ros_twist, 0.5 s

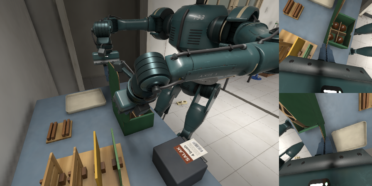R 503 -123 169, 4 9 -100, 93 -38 0, 2. L 573 128 168, -9 -55 -83, -99 15 0, 2. Base. Camera 768 414 444, -55 -65 -52, -76 65 0

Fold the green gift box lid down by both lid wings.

right_twist: {linear: {x: -0.030, y: 0.020, z: 0.000}, angular: {x: 0.00, y: -0.01, z: -0.70}}
right_gripper: {position: 0.000}
left_twist: {linear: {x: -0.041, y: -0.004, z: 0.000}, angular: {x: -0.01, y: -0.01, z: 0.69}}
left_gripper: {position: 0.000}
cmd_vel: {linear: {x: 0.000, y: 0.000}, angular: {z: 0.000}}
